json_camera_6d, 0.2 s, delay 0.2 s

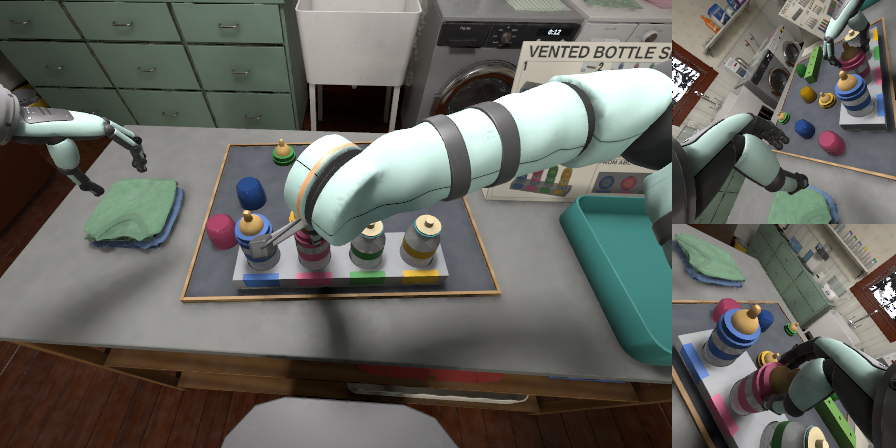R -39 3 436, 0 58 81, -31 -77 55, 42, tips 11 13 104, 20 67 106, 4 69 105. L -300 -66 396, 1 59 81, -63 63 -45, 46, tips 12 -10 105, 18 -68 105, 3 -69 105. Base. Head 3 45. Camera 493, -1 -59 -81
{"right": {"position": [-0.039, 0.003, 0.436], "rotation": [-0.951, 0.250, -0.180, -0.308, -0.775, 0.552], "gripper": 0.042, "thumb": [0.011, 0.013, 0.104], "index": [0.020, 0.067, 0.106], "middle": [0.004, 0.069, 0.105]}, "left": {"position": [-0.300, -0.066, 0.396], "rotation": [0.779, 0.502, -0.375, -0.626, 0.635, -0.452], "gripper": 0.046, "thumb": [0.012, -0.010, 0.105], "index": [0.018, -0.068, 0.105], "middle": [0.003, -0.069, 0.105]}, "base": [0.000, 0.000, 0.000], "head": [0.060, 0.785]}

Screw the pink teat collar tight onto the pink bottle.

{"right": {"position": [-0.037, 0.002, 0.435], "rotation": [-0.452, 0.723, -0.523, -0.892, -0.365, 0.266], "gripper": 0.028, "thumb": [0.018, 0.056, 0.086], "index": [0.016, 0.038, 0.096], "middle": [0.004, 0.051, 0.101]}, "left": {"position": [-0.298, -0.067, 0.395], "rotation": [0.779, 0.502, -0.374, -0.626, 0.635, -0.452], "gripper": 0.046, "thumb": [0.013, -0.009, 0.105], "index": [0.017, -0.068, 0.105], "middle": [0.003, -0.070, 0.105]}, "base": [0.000, 0.000, 0.000], "head": [0.059, 0.785]}
